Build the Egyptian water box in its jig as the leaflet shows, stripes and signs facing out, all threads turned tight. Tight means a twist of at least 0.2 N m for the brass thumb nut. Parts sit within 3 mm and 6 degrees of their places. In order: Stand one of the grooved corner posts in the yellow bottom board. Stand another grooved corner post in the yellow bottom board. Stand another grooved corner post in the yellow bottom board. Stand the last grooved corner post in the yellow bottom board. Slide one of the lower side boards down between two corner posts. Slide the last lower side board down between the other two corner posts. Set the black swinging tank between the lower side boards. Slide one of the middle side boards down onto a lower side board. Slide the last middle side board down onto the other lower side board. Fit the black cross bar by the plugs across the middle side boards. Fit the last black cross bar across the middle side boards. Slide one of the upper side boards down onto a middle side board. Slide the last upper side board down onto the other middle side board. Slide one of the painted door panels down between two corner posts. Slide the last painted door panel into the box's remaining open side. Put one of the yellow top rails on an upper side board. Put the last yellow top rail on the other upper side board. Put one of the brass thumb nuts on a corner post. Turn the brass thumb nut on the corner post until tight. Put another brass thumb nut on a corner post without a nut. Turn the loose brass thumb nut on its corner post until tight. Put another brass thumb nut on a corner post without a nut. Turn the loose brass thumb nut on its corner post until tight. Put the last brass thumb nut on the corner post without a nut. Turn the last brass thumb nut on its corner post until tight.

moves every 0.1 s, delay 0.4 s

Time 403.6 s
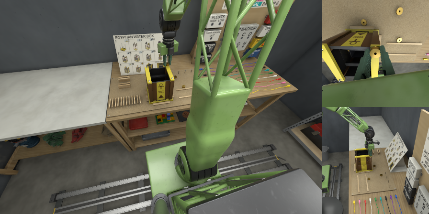C554 R509605409500600500595500530024e527468322

R500499500500529500500
R500499500500519500500
R500499500500510500500
hold
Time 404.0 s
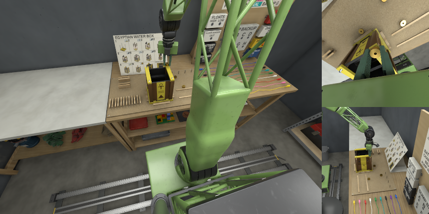C554 R509605409500600500596500472024e527468322

hold
R500499500500507500500
R500499500500517500500
R500499500500528500500
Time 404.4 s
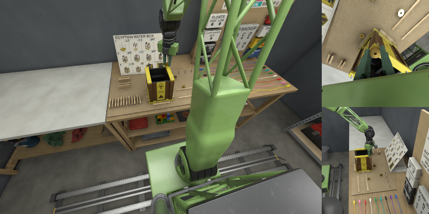C554 R509605409500600500589500455024e527468322

R500499500500537500500
R500499500500541500500
R500499500500541500500
R500499500500540500500
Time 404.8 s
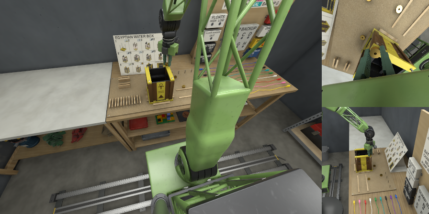C554 R509605409500600500576500435024e527468322

R500499500500531500500
R500499500500519500500
R500499500500510500500
hold
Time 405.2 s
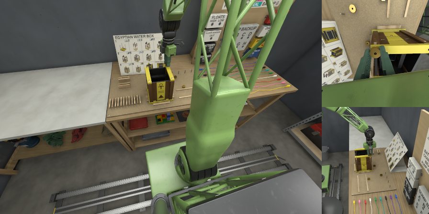C554 R509605409500600500527500404024e527468322

hold
R500499500500507500500
R500499500500513500500
R500499500500515500500
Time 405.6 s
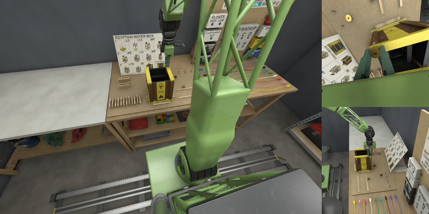C554 R509605409500600500511500401024e527468322

R500499500500514500500
R500499500500509500500
hold
R500500500500502500500
